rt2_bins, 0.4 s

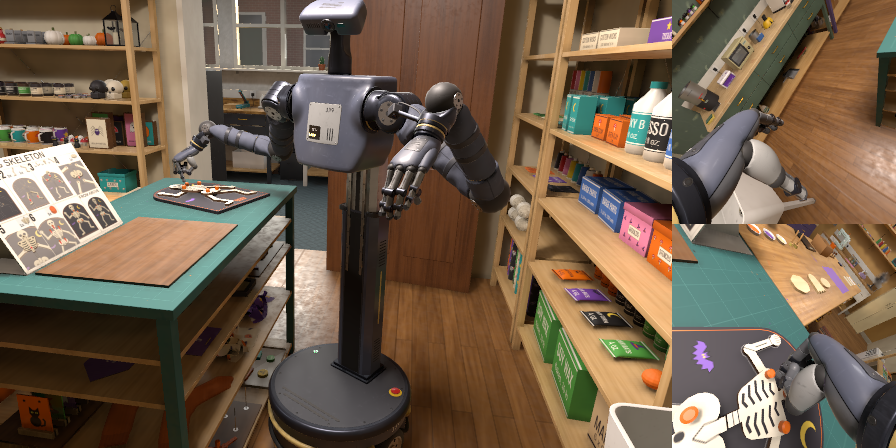R 123 -735 931, 0 -1 -100, 84 -54 0, 0, tips 21 44 80, 17 48 125, 6 44 74, -10 40 66, -22 38 60. L 409 460 1126, 0 0 -100, -100 0 0, 96, tips 15 12 123, 21 -106 124, 4 -106 125, -13 -107 122, -28 -104 102. Base. Camera 1185 927 1382, -74 -60 -32, -64 77 3

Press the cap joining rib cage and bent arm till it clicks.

0 130 130 119 128 128 128 255 128 128 128 128 128 128 128 128 128 128 128 128 128 128 128 128 128 128 128 128 128 0 128 128 128 128 128 128 128 128 128 128 128 128 128 128 128 128 128 128
